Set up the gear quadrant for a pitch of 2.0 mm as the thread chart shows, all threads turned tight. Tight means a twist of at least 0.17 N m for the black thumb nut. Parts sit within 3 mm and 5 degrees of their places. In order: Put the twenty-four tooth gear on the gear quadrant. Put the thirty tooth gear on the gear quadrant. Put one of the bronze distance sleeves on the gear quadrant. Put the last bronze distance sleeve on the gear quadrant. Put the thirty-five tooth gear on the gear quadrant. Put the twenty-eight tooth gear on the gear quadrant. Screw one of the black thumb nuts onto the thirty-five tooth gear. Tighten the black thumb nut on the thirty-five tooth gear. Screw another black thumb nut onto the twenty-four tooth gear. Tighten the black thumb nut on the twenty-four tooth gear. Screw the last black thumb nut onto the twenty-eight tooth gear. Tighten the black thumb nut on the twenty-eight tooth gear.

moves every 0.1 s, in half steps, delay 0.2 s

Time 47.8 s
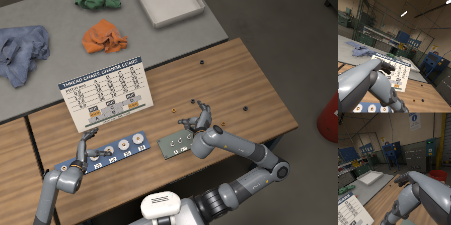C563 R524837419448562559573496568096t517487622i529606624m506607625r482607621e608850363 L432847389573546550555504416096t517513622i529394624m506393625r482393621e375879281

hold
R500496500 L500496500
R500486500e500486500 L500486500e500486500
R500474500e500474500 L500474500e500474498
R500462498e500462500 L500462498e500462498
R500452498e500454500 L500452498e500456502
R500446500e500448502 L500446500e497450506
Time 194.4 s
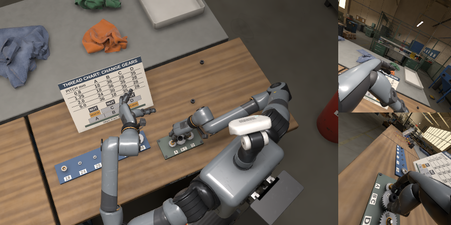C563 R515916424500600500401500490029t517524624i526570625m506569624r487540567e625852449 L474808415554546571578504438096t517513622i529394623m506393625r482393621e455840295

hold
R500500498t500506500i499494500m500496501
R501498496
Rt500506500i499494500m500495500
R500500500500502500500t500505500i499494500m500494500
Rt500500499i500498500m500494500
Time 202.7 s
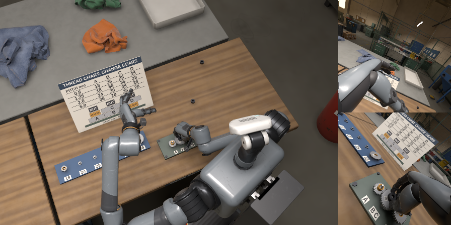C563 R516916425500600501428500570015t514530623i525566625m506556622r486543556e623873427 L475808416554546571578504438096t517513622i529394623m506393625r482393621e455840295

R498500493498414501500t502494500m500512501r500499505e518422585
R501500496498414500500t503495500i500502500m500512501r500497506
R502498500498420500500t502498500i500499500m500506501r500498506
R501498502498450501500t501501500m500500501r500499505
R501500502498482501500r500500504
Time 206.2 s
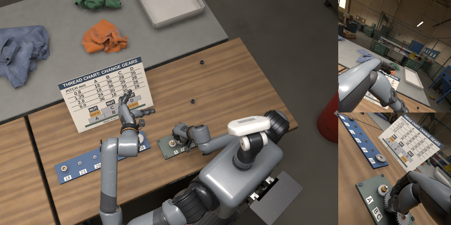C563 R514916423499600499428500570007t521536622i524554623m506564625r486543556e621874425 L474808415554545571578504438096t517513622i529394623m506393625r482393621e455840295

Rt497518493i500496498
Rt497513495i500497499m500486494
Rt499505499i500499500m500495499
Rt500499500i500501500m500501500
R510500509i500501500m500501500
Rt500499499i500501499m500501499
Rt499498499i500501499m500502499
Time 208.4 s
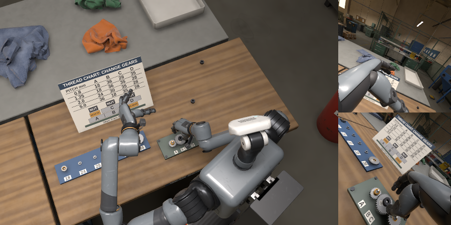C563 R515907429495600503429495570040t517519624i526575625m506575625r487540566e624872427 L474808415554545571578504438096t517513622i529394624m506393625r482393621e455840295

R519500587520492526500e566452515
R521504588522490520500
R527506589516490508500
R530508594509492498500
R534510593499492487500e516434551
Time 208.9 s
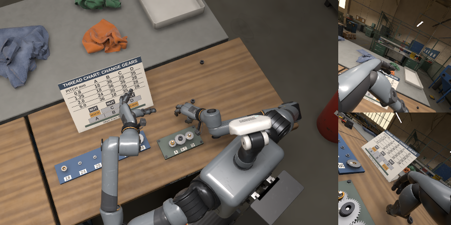C563 R519906453477596518426471561040t517519624i526575625m506575625r487540566e639860432 L474808415554545571578504438096t517513622i529394623m506393625r482393621e455840295

R537510590491492477500
R541508584482490473500
R546508580480490474500
R548506570482492481500
R544504554486494488500
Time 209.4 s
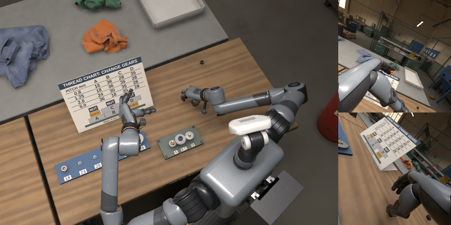C563 R530909476494600507417492555040t517519624i526575625m506575625r487540566e640839447 L474808416554546571578504438096t517513622i529394623m506393625r482393621e455840295

R528502530491498494500
hold
hold
hold
hold
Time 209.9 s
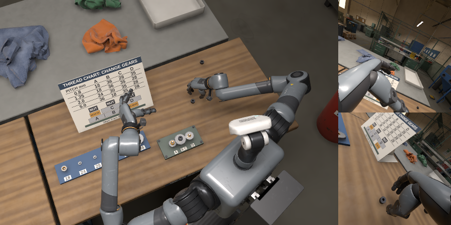C563 R536910484500600500416500554040t517519624i526575625m506575625r487540566e640831450 L474808415554546571578504438096t517513622i529394623m506393625r482393621e455840295

hold
R494522500
R487544503
R483558504
R484562504
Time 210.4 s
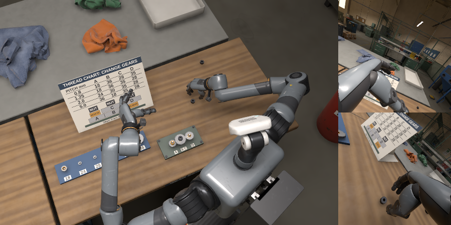C563 R535914484500600500416500554040t517519624i526575625m506575625r487540566e638836450 L474808415554546571578504438096t517513622i529394623m506393625r482393621e455840295

R491558502
R498548500
R500534498
R500522498
R500510500
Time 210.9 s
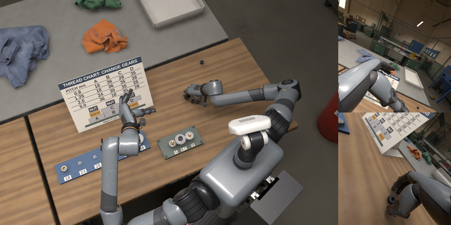C563 R533927484500600500416500554040t517519624i526575625m506575625r487540566e634845448 L474808415554546571578504438096t517513622i529394623m506393625r482393621e455840295

R502510499m500501500
hold
hold
R502504499t500505500i500495500m500495500
R502498499
Rt500505500m500495500
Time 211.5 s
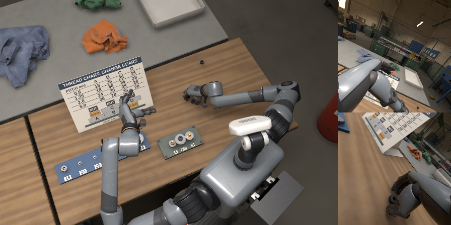C563 R533928484500600500416500554040t517519624i526575625m506575624r487540566e634846448 L474808415554545571578504438096t517513622i529394624m506393625r482393621e455840295

R502498500t500504500i499495500m500495500
Rt500504500i500495500m500495500
R500498500t500504500i500495500m500495500
Rt500504500i499494500m500495500
Rt500505500i499495500m500495500
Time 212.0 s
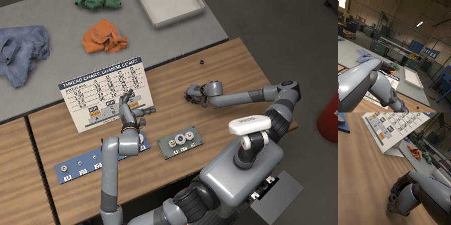C563 R533928484500600500416500554023t517526624i525566625m506565625r487540566e634846448 L474808415554546571578504438096t517513622i529394623m506393625r482393621e455840295

Rt500505500i499494500m500495500
Rt500501500i500498500m500499500
Rt501506498i500497499m500498499
Rt501512497i500495498m500496498r500500498
Rt501515495i499493497m500494497r500500497
Rt501514496
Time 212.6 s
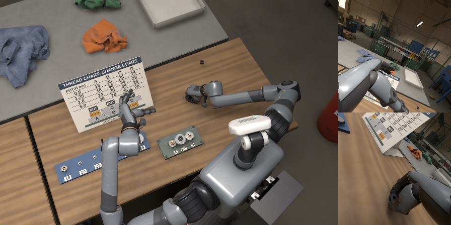C563 R533928484500600500416500554018t517528624i525563625m506562625r487540566e634846448 L474808415554546571578504438096t517513622i529394623m506393625r482393621e455840295

Ri499492497m500493497r500500497
Rr500500497
Ri499492498
Rr500500497
R500498500
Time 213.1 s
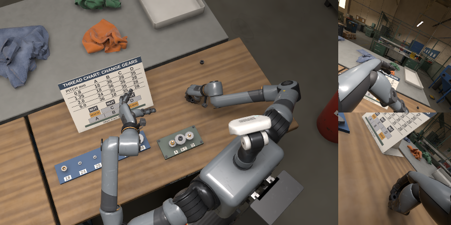C563 R533928484500600500416500554016t517530623i525562624m506561624r487540561e634846448 L474808415554546571578504438096t517513622i529394623m506393625r482393621e455840295

R500488500
R500476500r500501498
R499462498502498500500
R496452491503494503500e512468509
R486444472510488509500r500501499e518474501
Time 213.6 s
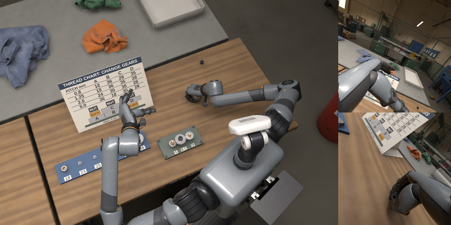C563 R533925484500600500416500554016t517530623i525562625m506561624r487540559e635844448 L474808416554546571578504438096t517513622i529394623m506393625r482393621e455840295

R475444450517482515500
R470456437520480517500
R471466433522478518500r500501499
R471476433522478520500
R473482434522478520500
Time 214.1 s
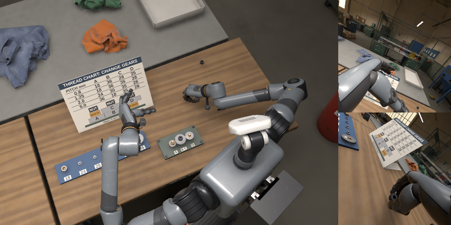C563 R528912476490599511411486543016t517530623i525562625m506561624r487542557e640841446 L474808415554545571578504438096t517513622i529394623m506393625r482393621e455840295

R474486432518476519500
R472488429517472515500
R471490427509470504500
R467490426499468496500
R469492436493470486500
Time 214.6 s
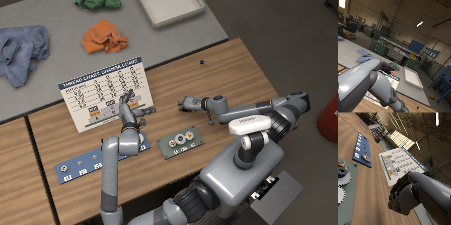C563 R520907458470592525408466518016t517530623i525562625m506561624r486543556e644851436 L474808415554546571578504438096t517513622i529394624m506393625r482393621e455840295

R473496444491472479500
R476498449489472477500
R478498449489472477500
R480500450489472477500
R480502450491472477500e428460548
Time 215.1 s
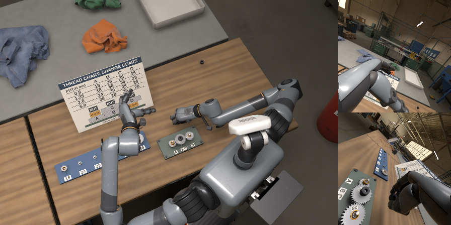C563 R512905440477596513403477492016t517530623i525562625m506561624r486543556e633843450 L474808416554546571578504438096t517513622i529394623m506393625r482393621e455840295

R478504449493470480500
R478508449492470482500
R481516454494470484500
R485522461495470486500
R491514477498480493500
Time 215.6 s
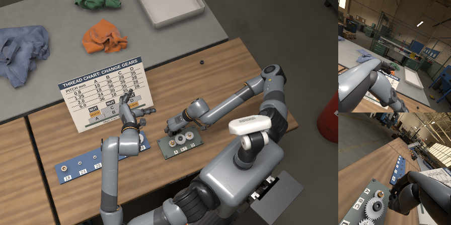C563 R506907424495600502407496464016t517530623i525562625m506561624r486543556e610834462 L474808415554546571578504438096t517513622i529394623m506393625r482393621e455840295

R496504493499494498500
hold
hold
hold
hold
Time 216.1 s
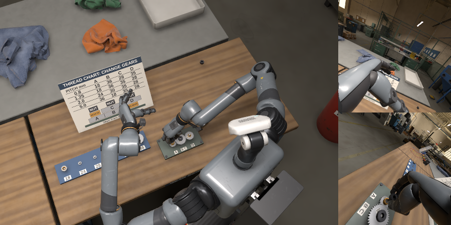C563 R505910420500600500411500454016t517530623i525562625m506561624r486543556e605833464 L474808415554546571578504438096t517513622i529394623m506393625r482393621e455840295

R500508498
R499514496
R501514496
R500512498
R500514498
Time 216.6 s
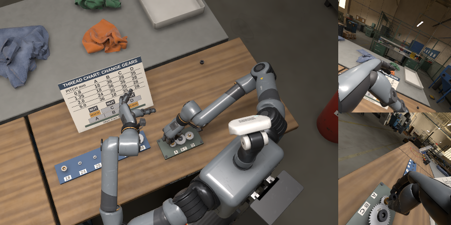C563 R505912420500600500411500454016t517530623i525562625m506561624r486543556e605834463 L474808415554546571578504438096t517513622i529394623m506393625r482393621e455840295

R500516498
R500512500
R500506500
hold
hold
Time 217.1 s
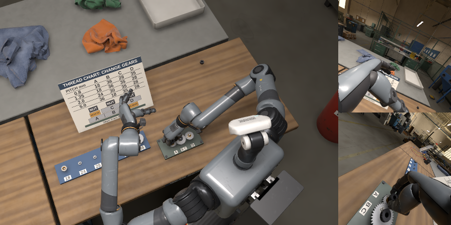C563 R505915419500600500411500454016t517529623i525562625m506561624r486543556e604836462 L474808415554546571578504438096t517513622i529394623m506393625r482393621e455840295

R500504500
hold
R500504500500502500500
R502502500500512500500
R502500500500524500500
R502502500500544498500
R502502499500564498500
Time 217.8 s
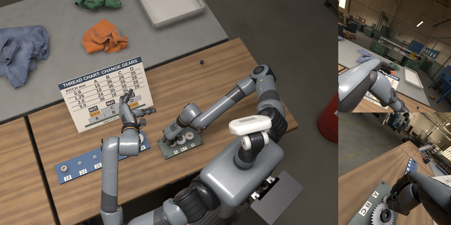C563 R505915419500600500409500459016t516529623i525562625m506561624r486543556e607839461 L474808415554546571578504438096t517513622i529394623m506393625r482393621e455840295

R500502498502584500500t503514497m500494498
R500502498502600500500e516598428
R500502500502608500500
R500504500502610500500
R500502500502610499500e452584412
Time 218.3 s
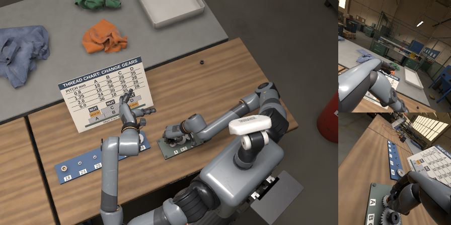C563 R505915420500600500402500520016t517530624i525562625m506561624r486543556e613857449 L474808415554546571578504438096t517513622i529394624m506393625r482393621e455840295

R500502500502608499500 L498500500
R500502500502608499500e425558405
R500502500502602499500
R500502498502564499500
R500502498500524498500
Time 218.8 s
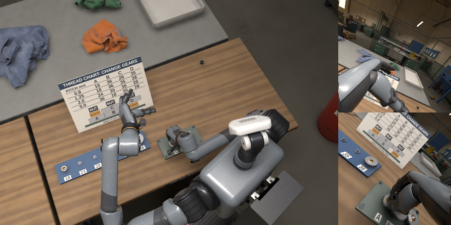C563 R505915420500600499464500593016t517529624i525562625m506561624r486543556e600878425 L474808415554546571578504438096t517513622i529394623m506393625r482393621e455840295

R500502500500504500500
hold
Rt501510497i500494498m500495498
R500500498t500503499i500498499m500498499
R500500498500496500500t500499500i500501500m500501500
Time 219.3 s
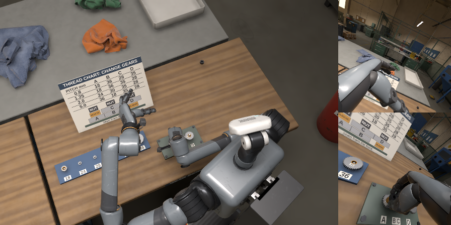C563 R505915420500600500492500600016t517530624i525562625m506561625r486543556e594881417 L474808415554546571578504438096t517513622i529394623m506393625r482393621e455840295

R500498498500490500500t500499500i500501500m500501500
R500496498500482500500t500498500i500501500m500502500
R500490500500472500500t500497500i500502500m500502500e515490531
R500484500500462500500t500496500i500504500m500505500r500499502e522484543
R500486500500440500500t500498500r500499505e541472558
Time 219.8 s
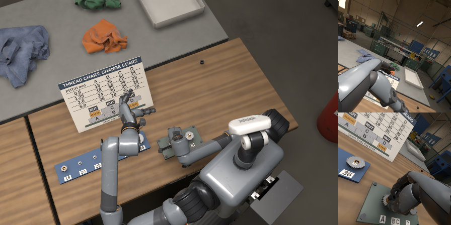C563 R505915419500600500482500598020t517528624i525565625m506564625r486543556e597880421 L474808415554546571578504438096t517513622i529394623m506393625r482393621e455840295

R502496500498418500500i500502500r500497506e558456572
R502500500498402500500r500498506
R501500502498394501500t500501500r500499505
R501500502498392501500r500501504e548414588
R502500500498392501500
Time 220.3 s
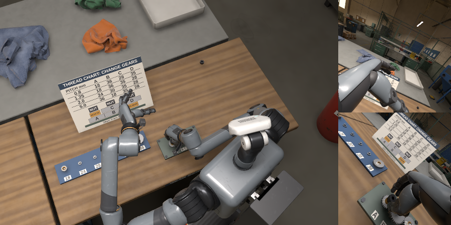C563 R505913419501600501429500571027t517525624i525568625m506568625r487540562e607871436 L474808415554545571578504438096t517513622i529394623m506393625r482393621e455840295

R500498502498392500500
R500498502496392499500r500500501
R499498504496404501500
R499498506498416501500
R499498506498422501500
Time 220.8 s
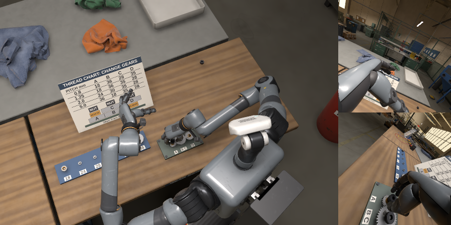C563 R505913419501600501405501469026t517526624i525568625m506568625r487541567e608841460 L474808415554546571578504438096t517513622i529394623m506393625r482393621e454840295

R499498506498424500500
R497498503498424500500
R498498500498416500500
R499496498499404498500
R499496498499394498500
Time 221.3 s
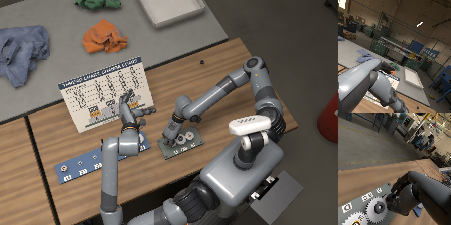C563 R505913420500600501444501417026t517526624i525568625m506568625r487540567e594827466 L474808415554546571578504438096t517513622i529394624m506393625r482393621e454840295

R496498499498390500500e402512473
R496498499498390500500
R497498497500388498500
R499498498500390498500e413498460
R500498500500390498500
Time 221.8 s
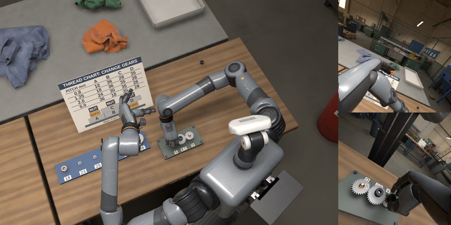C563 R505912420499600500535500406026t517526624i525568625m506568625r487540567e572830460 L474808416554546571578504438096t517513622i529394623m506393625r482393621e454840295

R500498500502390499500
R500500498502390499500e445486465
R499500498502390500500
R499498498502390500500
R500500498502404500500
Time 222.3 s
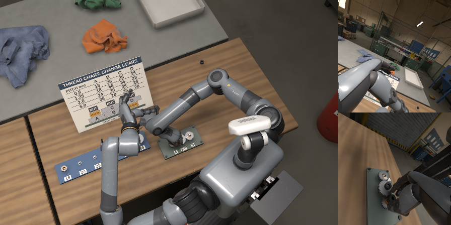C563 R505912420500600499600500491026t517526624i525568625m506568625r487540567e552827450 L474808415554546571578504438096t517513622i529394623m506393625r482393621e454840295

R500506498500436498500e484486490
R498510500500468498500
R498506500502488500500
hold
hold
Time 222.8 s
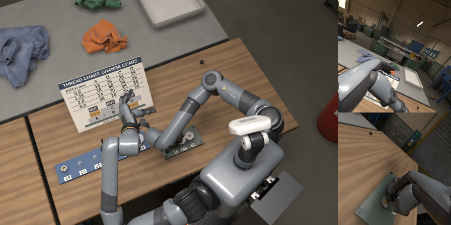C563 R505914419500600500586500550026t517526624i525568625m506568625r487540567e548825447 L474808415554546571578504438096t517513622i529394624m506393625r482393621e455840295

hold
hold
R500500500500502500500t500503500i500496500m500497500
R500500500500504500500t500506500i499494500m500494500
R500500500500506500500i499494500
R500500500500510500500t500503500i500495500m500495500
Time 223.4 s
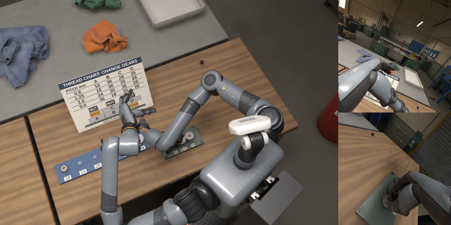C563 R505914419500600500586500550025t517526624i525568625m506568625r487540567e548825447 L474808415554546571578504438096t517513622i529394624m506393625r482393621e455840295

R502500500500518500500t500504499i500497499m500498499r500500499
R500500500500528500500t501509497i500496498m500497498r500500497
R500500500500544500500t501512496i500495498m500496497
R500500500500562500500r500500497
R500500500500582500500t501512497i500494498m500495498r500500497e518514511
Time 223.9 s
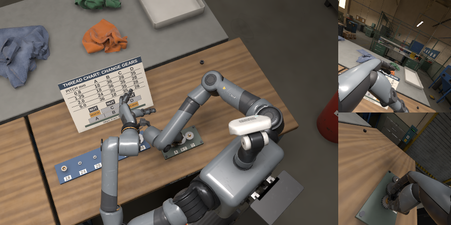C563 R504914419500600500594500534017t517530624i525563625m506564625r487541565e549827448 L474808415554546571578504438096t517513622i529394623m506393625r482393621e455840295

R502500500500598500500r500500497
R500498500500604500500t502512497i499493498r500500497
R500500500500606500500r500500497e554512532
R500500498500606502500
R500500498500606502500r500501497e573504539
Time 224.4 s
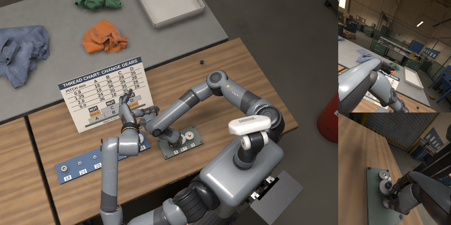C563 R504914419500600500592500461016t517531623i525564625m506563624r487541561e556831451 L474808415554546571578504438096t517513622i529394623m506393625r482393621e455840295

R502500500500604500500
R500500500500604500500e584496534
R500500500500604500500r500501499
R500500500500604500500e584482525
R500502500500598502500
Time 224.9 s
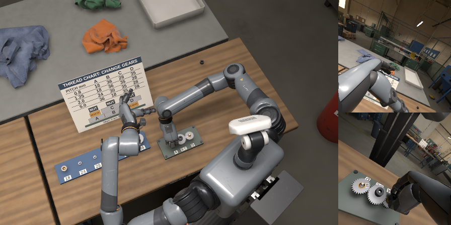C563 R505914420500600501518501402016t517531623i525564625m506563624r487542557e576831461 L474808416554546571578504438096t517513622i529394623m506393625r482393621e455840295

R500502500500588502500
R500500500500582500500
R500502500500578500500
R499502498500576502500
R499500496500582502500
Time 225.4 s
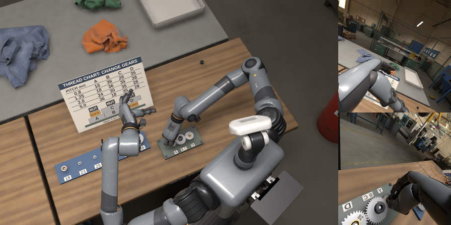C563 R505914420501600501430501428016t517531623i525564625m506563624r486542557e597828465 L474808415554545571578504438096t517513622i529394623m506393625r482393621e455840295

R499500498500590500500
R499502498502598500500
R497502497504604501500
R496500499502606500500
R498500500502608500500
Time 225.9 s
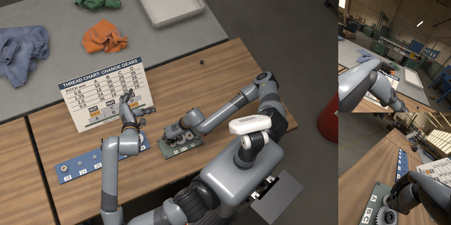C563 R505914419500600499400500502016t517530624i525563625m506563624r486542557e612854452 L474808416554546571578504438096t517513622i529394623m506393625r482393621e455840295

R498500501502608499500e455588415
R498500500502608499500
R498500500502608499500
R498500500503608497500e419552405
R498498500503582497500
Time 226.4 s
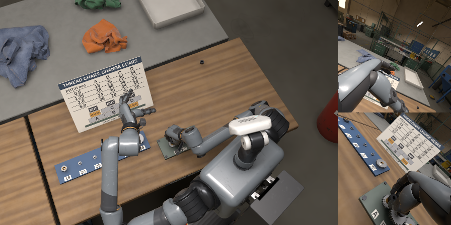C563 R505914419499600499447500585016t517530624i525563625m506563624r486542557e602876428 L474808415554546571578504438096t517513622i529394623m506393625r482393621e454840295

R500498500501540496500
R500500500500512498500
hold
hold
R500498500500498498500t501507498i500497499m500497499
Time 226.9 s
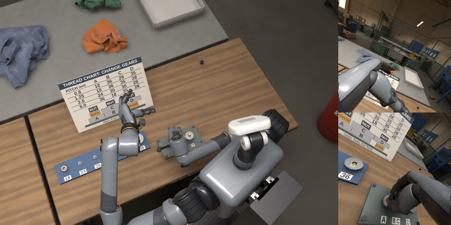C563 R505914419499600500492500600016t516530624i525563625m506563624r486542557e593880419 L474808415554546571578504438096t517513622i529394624m506393625r482393621e455840295

R500498500500494498500t499500500i500499500m500501500
R500498498500490500500t500499500i500501500
R502496499498484500500t500499500i500502500m500502500
R502494500498474500500t500498500i500502500m500502500
R500490500500462500500t500497500i500503500m500503500
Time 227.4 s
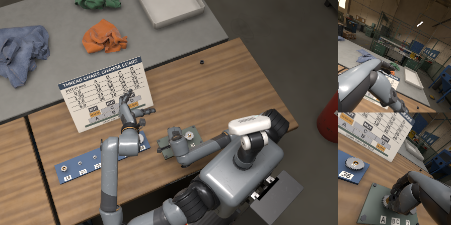C563 R505914419500600501488499599019t516529624i525564625m506565625r486542557e594880420 L474808415554545571578504438096t517513622i529394624m506393625r482393621e455840295

R502492500500438500500m500502500r500499502e543472560
R502498500500416500500t501498500r500499505e558454581
R504500501498402500500r500498506
R502500500498396500500r500499506
R502500500498392501500r500499505e547412584
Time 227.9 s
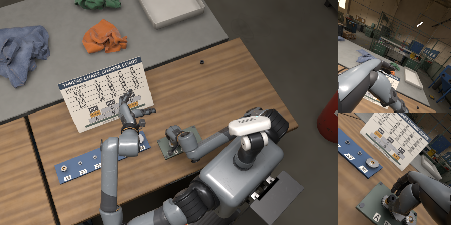C563 R505912419501600501436500577026t516526624i525567625m506568625r487541560e606871437 L474808415554545571578504438096t517513622i529394623m506393625r482393621e455840295

R501500502496390501500
R501500502496390501500r500500502
R500498502496394501500
R499498504498404501500r500500501
R499498506498416501500
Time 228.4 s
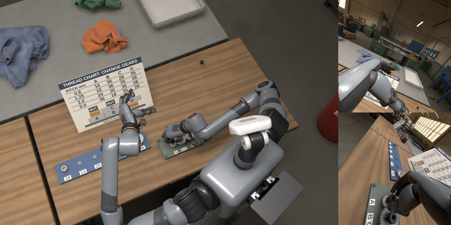C563 R505913419501600501401501487026t517525624i525567625m506568625r487540566e610845458 L474808415554546571578504438096t517513622i529394624m506393625r482393621e455840295

R499500504498422500500
R499498504499424498500
R499498504499424498500
R498498501498416500500
R499498498498402500500
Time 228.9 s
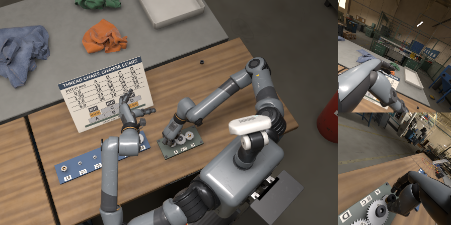C563 R505913420500600501433501426026t517525624i525567625m506568625r487540567e596826466 L474808415554546571578504438096t517513622i529394623m506393625r482393621e455840295

R499496498499394498500
R497496497499390498500
R497498497499390498500e404512465
R497500497499390498500
R499498498500390498500e411496459
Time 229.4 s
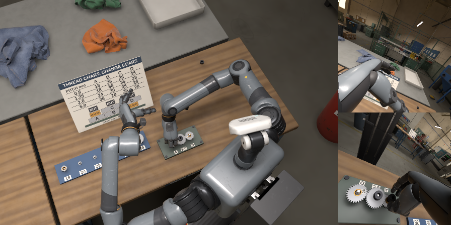C563 R505912420499600500526501403026t517525624i525568625m506568625r487540567e572830460 L474808416554546571578504438096t517513622i529394623m506393625r482393621e455840295

R499498498500390498500
R498498500502390499500
R500498498502390499500e445484465
R500498498500390500500
R500500498500390500500
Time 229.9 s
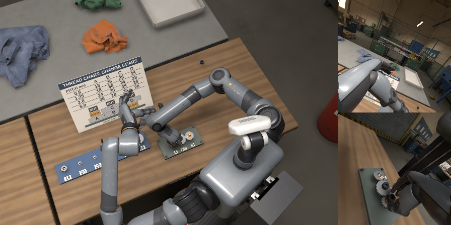C563 R504912419499600499592500462026t517525624i525568625m506568625r487540567e556829452 L474808415554546571578504438096t517513622i529394623m506393625r482393621e455840295

R500502498502404499500e477478486
R499508498502436499500
R499510498502468500500
R500508498500488500500
R500502500
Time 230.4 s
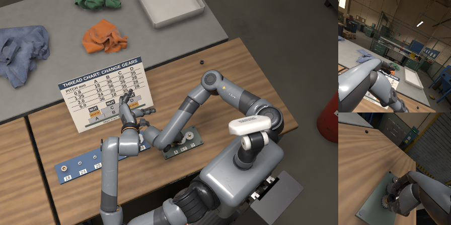C563 R504913419500600500588500548026t517525624i525568625m506568625r487540567e548824447 L474808415554546571578504438096t517513622i529394623m506393625r482393621e455840295

R500500500500500500500
hold
Rt500506500i499494500m500495500
R502500500500502500500
R504500501500506500500i500496500m500495500
R502500500500508500500t500501499i500497499m500499499
